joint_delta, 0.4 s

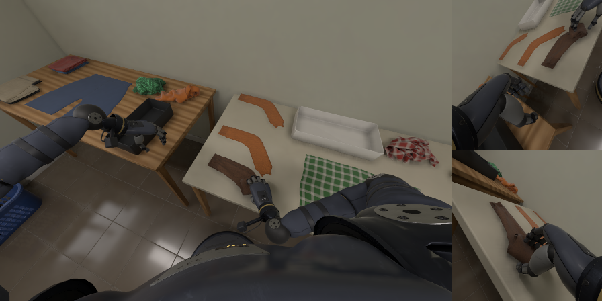R joints 28 51 -105 127 -45 -88 108, 328 -171 829, 42 -2 -91, 91 -4 42, 50, tips 15 14 125, 21 79 126, 4 79 125, -13 80 121, -28 82 109. L joints 67 54 -75 95 96 -55 -33, 541 191 976, -1 0 -100, -39 92 0, 50, tips 15 -14 124, 21 -79 126, 4 -79 125, -13 -79 122, -28 -82 109. Torso joints 768. Base. Head -12 55. Camera 121 -15 1468, 56 -12 -82, -21 -98 0

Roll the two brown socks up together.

R506504507506529511493498t500500500i500500500m500500500r500498500l500498500 L500500500499500500500501t500500500i500500500m500500500l500500500 B500500500
